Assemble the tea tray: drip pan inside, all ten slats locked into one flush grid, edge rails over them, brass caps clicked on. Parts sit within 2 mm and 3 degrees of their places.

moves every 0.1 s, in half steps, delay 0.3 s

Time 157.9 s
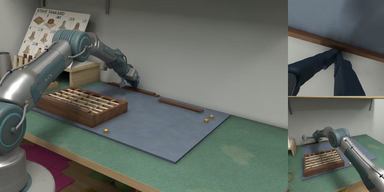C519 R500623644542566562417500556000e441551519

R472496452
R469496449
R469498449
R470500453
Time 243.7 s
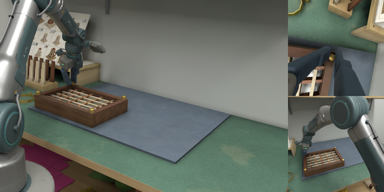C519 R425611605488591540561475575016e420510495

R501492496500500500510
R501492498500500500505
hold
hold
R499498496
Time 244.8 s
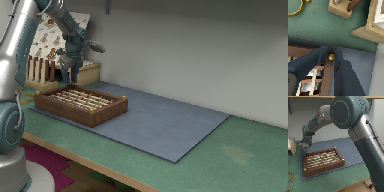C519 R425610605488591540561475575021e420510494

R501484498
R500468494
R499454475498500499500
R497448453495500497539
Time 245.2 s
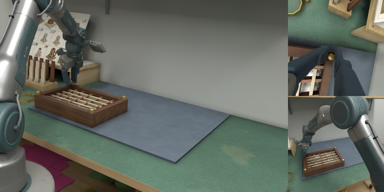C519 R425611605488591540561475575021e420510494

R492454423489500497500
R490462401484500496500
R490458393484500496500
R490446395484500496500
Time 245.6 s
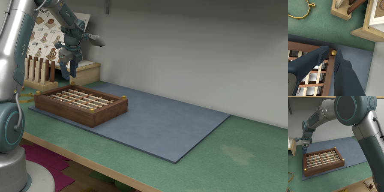C519 R425602599489592538561476576024e419506489

R491440396484500494500
R492440398482500495500
R492446409484500496500
R492456423487500498500
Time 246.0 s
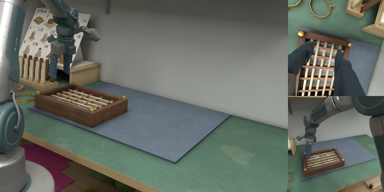C519 R423592578491596528560483578060e416496474

R494472443489500497500
R497486461
R498496480496500499500
hold
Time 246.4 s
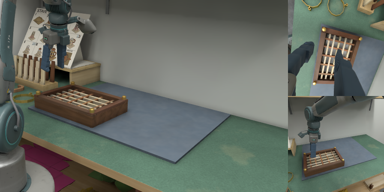C519 R421582560494598519560488579060e414490459

hold
hold
hold
hold
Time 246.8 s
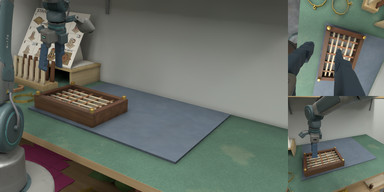C519 R420582557495598517560490579060e413490456

hold
hold
hold
hold
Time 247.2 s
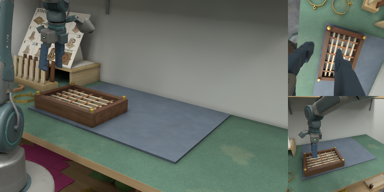C519 R420582557495599516560490579060e413490456

hold
hold
hold
hold
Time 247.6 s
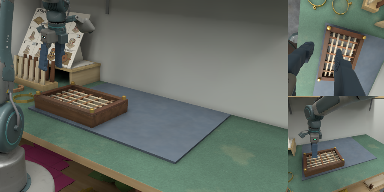C519 R420582557495599516560490579060e413490456

done
